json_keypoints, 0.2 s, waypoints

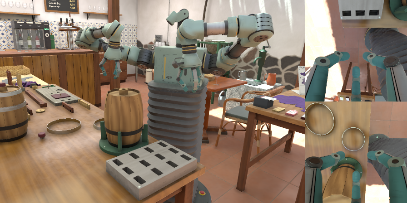R 265 -321 310, -12 -17 -98, -52 85 -9, 55, tips 0 -35 146, 31 18 147, -30 18 147. L 390 137 312, -1 14 -99, 0 -99 -14, 33, tips 0 25 147, 21 -12 147, -21 -12 147. Base. Camera 1352 293 545, -90 -31 -30, -34 94 3
{"right": {"points": [278.6, -300.2, 427.5, 284.3, -352.6, 313.4, 245.1, -289.2, 306.8], "thumb": [0.0, -35.4, 146.1], "index": [31.0, 18.0, 146.6], "middle": [-30.4, 17.5, 146.5]}, "left": {"points": [390.8, 120.2, 430.6, 389.9, 110.5, 308.0, 390.1, 163.5, 315.5], "thumb": [0.0, 24.9, 146.6], "index": [21.3, -12.4, 146.5], "middle": [-21.3, -12.5, 146.5]}, "base": [0.0, 0.0, 0.000]}

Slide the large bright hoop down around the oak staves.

{"right": {"points": [279.5, -297.4, 428.0, 285.1, -350.1, 314.0, 245.7, -286.4, 307.3], "thumb": [0.0, -34.6, 146.1], "index": [31.1, 18.1, 146.5], "middle": [-30.2, 17.7, 146.6]}, "left": {"points": [391.5, 123.0, 430.0, 390.5, 112.7, 307.4, 390.8, 166.4, 314.9], "thumb": [0.0, 25.3, 146.5], "index": [21.4, -12.6, 146.1], "middle": [-21.6, -12.6, 146.6]}, "base": [6.6, -2.3, -0.063]}
